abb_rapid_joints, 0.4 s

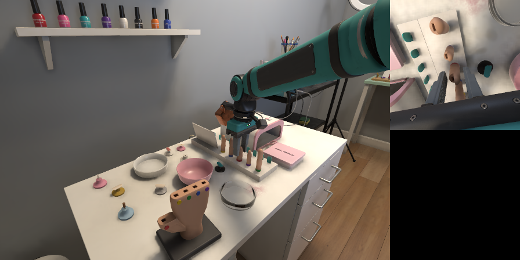R joints 24 24 89 0 67 -22, 799 -325 64, 0 0 -100, 3 100 0, 32. Camera 440 208 435, 68 -60 -42, -67 -74 -1
MoveAbsJ [23.8,23.8,89.3,0.3,66.8,-22.1], vmax, fine, tool0;
g_MoveTo 31.6;

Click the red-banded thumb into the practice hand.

MoveAbsJ [23.8,23.9,89.7,0.3,66.2,-22.1], vmax, fine, tool0;
